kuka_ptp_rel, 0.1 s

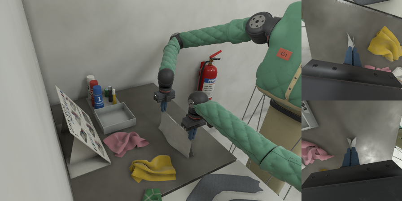R joints 37 66 -55 123 66 -88 -37, 589 -362 135, 0 1 -100, -100 3 0, 2. L joints 62 20 -84 110 -116 94 -4, 595 -107 136, 0 0 -100, 100 -3 0, 2. Torso joints 856. Base. Camera 1175 442 838, -44 -71 -55, -86 51 3

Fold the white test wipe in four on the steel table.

R: PTP_REL {A1 0.58, A2 -0.25, A3 0.27, A4 -0.27, A5 0.46, A6 -0.62, A7 -0.19}
R: GRIP(0.0)
L: PTP_REL {A1 0.40, A2 -0.01, A3 0.33, A4 -0.21, A5 0.47, A6 0.21, A7 -0.28}
L: GRIP(5.3)
